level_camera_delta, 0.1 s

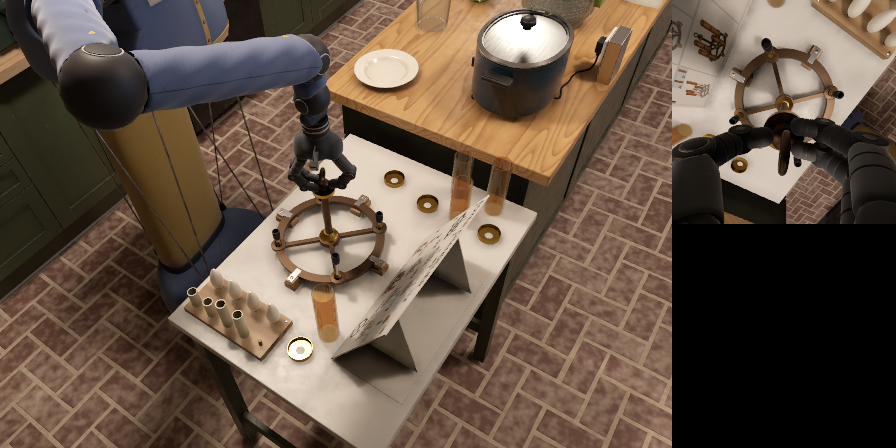R -99 1031 984, 1 100 -1, -99 1 15, 19, tips 0 -24 159, 15 16 160, -15 19 160. Base. Camera 1255, -5 77 64, 100 7 0

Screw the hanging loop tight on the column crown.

R499500501500549499485t500508496i500494497m500494497 B500500500
